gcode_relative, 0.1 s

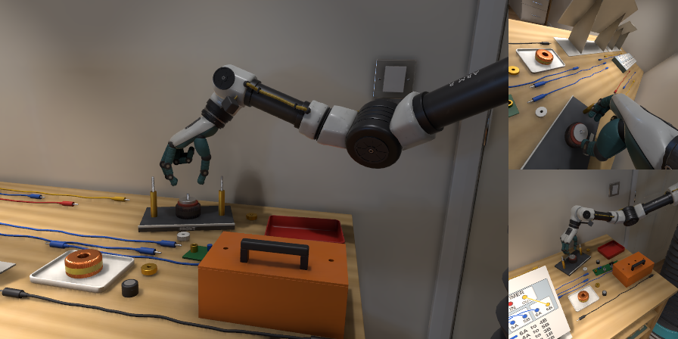R 571 -552 919, 0 0 -100, 99 10 0, 42, tips 15 18 124, 24 75 125, 6 76 126, -10 40 66, -22 39 59. Base. Camera 454 262 1138, -4 -97 -23, -100 3 3

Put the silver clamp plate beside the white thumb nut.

G91 G1 X-0.3 Y0.0 Z-9.0 A0.0 B0.0 C0.0 S42.6
